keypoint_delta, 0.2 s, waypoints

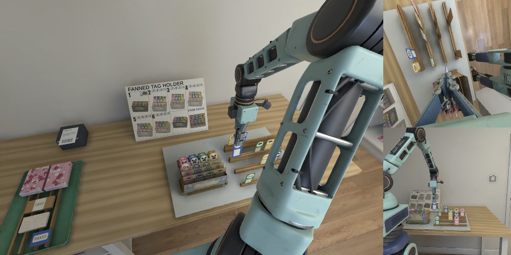R 190 564 486, 4 99 -14, 25 -15 -96, 0. Base. Head -15 45. Camera 783, 0 71 71, 100 0 0

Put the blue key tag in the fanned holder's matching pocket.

R445497510505496478503495487 E500500
